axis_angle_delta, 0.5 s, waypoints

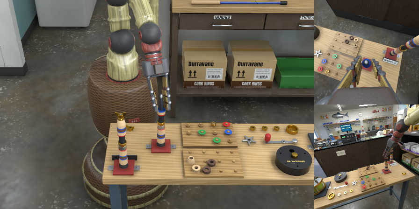R 599 -4 212, 45 0 -89, 0 -100 0, 33. Base. Camera 1798 -462 1153, -76 28 -59, 34 94 0

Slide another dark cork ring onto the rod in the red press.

position: -1.3 0.2 0.1; rotation: 0.87 -0.48 0.08 0.1; gripper: 4.3
base: 0.0 0.0 0.0
